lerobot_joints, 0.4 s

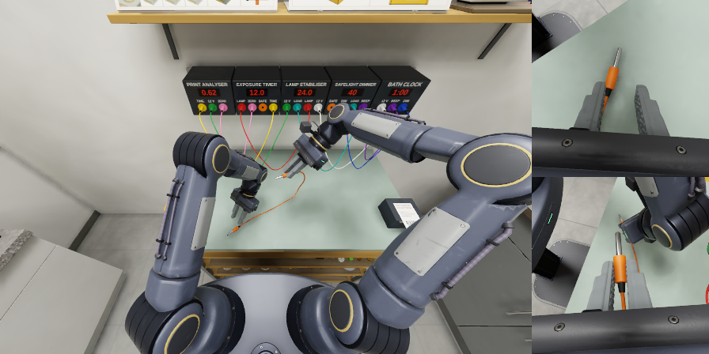R joints 12 28 26 88 11 77 -100, 441 -78 298, -24 63 -74, 93 36 0, 12. L joints -27 61 -13 89 -19 73 172, 398 121 55, -44 38 -82, 66 76 0, 30. Torso joints 571. Base. Head 0 50. Camera 51 -1 740, 64 0 -77, 0 -100 0
{"right_j1.pos": 12.2, "right_j2.pos": 28.3, "right_j3.pos": 26.1, "right_j4.pos": 87.6, "right_j5.pos": 10.8, "right_j6.pos": 76.9, "right_j7.pos": -99.9, "right_grip.pos": 11, "left_j1.pos": -27.0, "left_j2.pos": 60.8, "left_j3.pos": -13.4, "left_j4.pos": 88.8, "left_j5.pos": -18.6, "left_j6.pos": 73.2, "left_j7.pos": 172.4, "left_grip.pos": 27, "t1.pos": 570.8, "forward.pos": 0.0, "left.pos": 0.0, "turn_left.pos": 0.0, "pan.pos": 0.0, "tilt.pos": 49.9}

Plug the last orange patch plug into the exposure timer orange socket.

{"right_j1.pos": 12.2, "right_j2.pos": 28.2, "right_j3.pos": 26.2, "right_j4.pos": 87.5, "right_j5.pos": 10.8, "right_j6.pos": 77.1, "right_j7.pos": -99.8, "right_grip.pos": 0, "left_j1.pos": -33.1, "left_j2.pos": 62.8, "left_j3.pos": -18.7, "left_j4.pos": 94.5, "left_j5.pos": -17.8, "left_j6.pos": 65.3, "left_j7.pos": 166.7, "left_grip.pos": 17, "t1.pos": 569.7, "forward.pos": 0.0, "left.pos": 0.0, "turn_left.pos": 0.0, "pan.pos": 0.0, "tilt.pos": 49.9}
